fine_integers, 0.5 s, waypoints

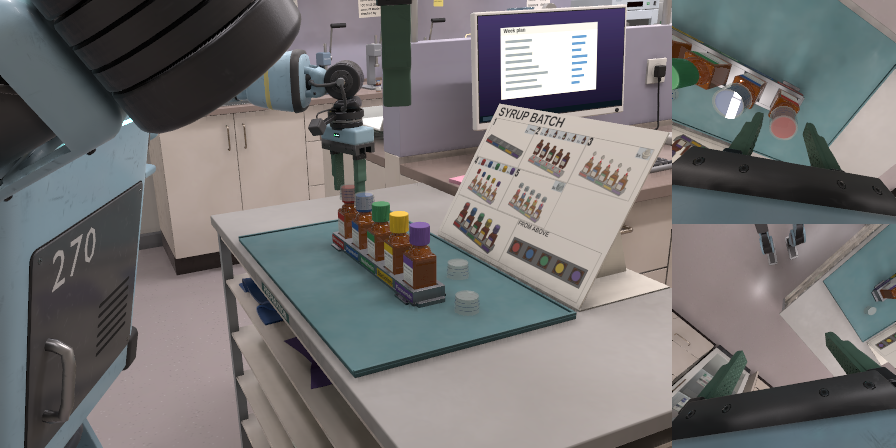R 425 -75 400, 0 0 -100, 0 100 0, 110. L 329 595 133, 1 0 -100, -66 75 0, 56. Base. Camera 425 -631 457, -10 95 -31, 100 9 -5
42549,-7478,40030,-14,-31412,-2,11000,32912,59519,13282,-11085,29334,-27,5638,0,0,0

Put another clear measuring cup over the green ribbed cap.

42544,-7480,40051,-11,-31406,8,11000,33832,60874,17143,-20403,23868,-104,5638,5,-3,-2
